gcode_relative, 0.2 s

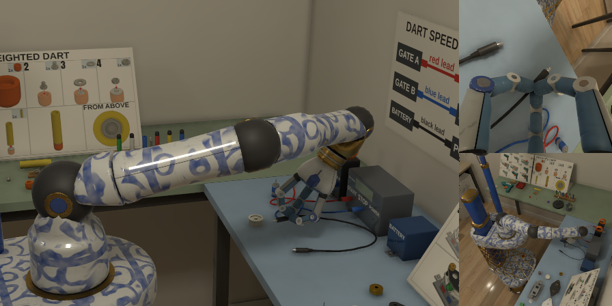R 543 36 48, -52 14 -84, -18 94 27, 2, tips 0 -11 132, 6 3 129, -7 6 133. Base. Camera -169 -1089 722, 42 83 -37, 90 -44 3

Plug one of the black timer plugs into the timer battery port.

G91 G1 X13.5 Y-16.2 Z23.5 A-0.1 B0.4 C-14.1 S0.0
